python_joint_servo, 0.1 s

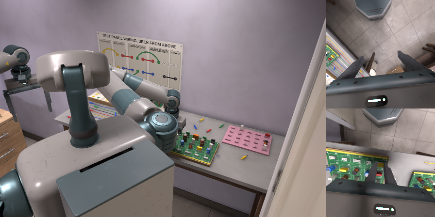R joints 99 -5 111 137 100 69 111, 315 -491 40, 1 -1 -100, 89 45 0, 23. L joints 104 17 -88 86 -77 97 -110, 622 30 254, 0 0 -100, 0 100 0, 128. Torso joints 649. Base. Camera -440 150 837, 68 -53 -51, -61 -80 2
right.servo_j([1.733, -0.084, 1.939, 2.391, 1.738, 1.208, 1.930])
right.gripper.move(0.023)
left.servo_j([1.812, 0.293, -1.528, 1.503, -1.349, 1.697, -1.913])
left.gripper.move(0.128)
torso.move(0.649)
base.move(0.000, 0.000, 0.000)

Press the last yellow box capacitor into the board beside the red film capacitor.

right.servo_j([1.718, -0.080, 1.957, 2.381, 1.750, 1.208, 1.936])
right.gripper.move(0.000)
left.servo_j([1.813, 0.289, -1.528, 1.495, -1.348, 1.699, -1.917])
torso.move(0.647)
